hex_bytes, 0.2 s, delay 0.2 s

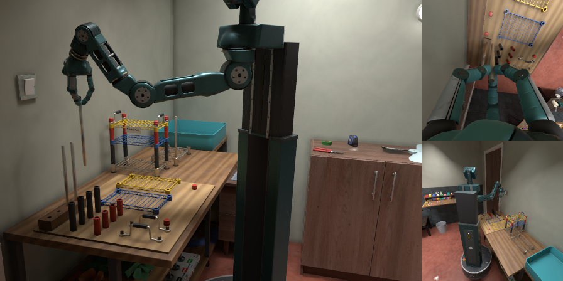R -464 190 1291, 2 100 0, 85 -2 -53, 5, tips 0 -12 152, 9 5 152, -10 6 152. Base. Camera 603, 0 24 97, 100 -2 0

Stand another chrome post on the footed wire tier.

9D26B073B8107FD8D8EBE800800800800800800800800800800800800
